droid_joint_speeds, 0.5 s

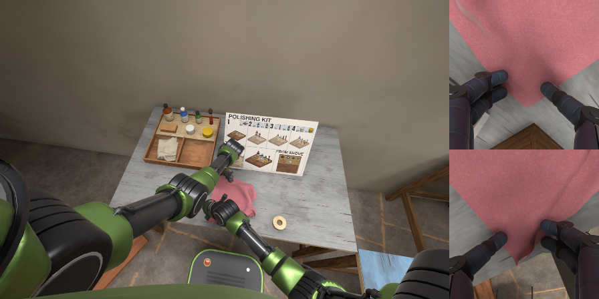R joints -51 -6 84 12 -41 161, 317 91 18, -1 -2 -100, -44 -90 2, 40, tips 0 -29 145, 12 28 146, -12 28 147. L joints -20 27 39 -17 -102 -24, 511 94 18, 2 -1 -100, -69 72 -2, 39, tips 0 29 145, 12 -28 147, -12 -28 147. Torso joints 786. Base. Camera 100 10 977, 52 8 -85, 16 -99 0

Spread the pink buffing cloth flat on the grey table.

[0.00, 0.00, -0.01, 0.00, 0.01, 0.00, 0.75, 0.000, 0.010, -0.001, 0.000, -0.008, 0.000, 0.000, -0.011, 0.000, 0.00, 0.00, 0.00, 0.00, 0.00, 0.00, 0.76, 0.000, -0.010, -0.001, 0.000, 0.010, -0.001, 0.000, 0.011, 0.000, 0.000, 0.000, 0.000, 0.000]
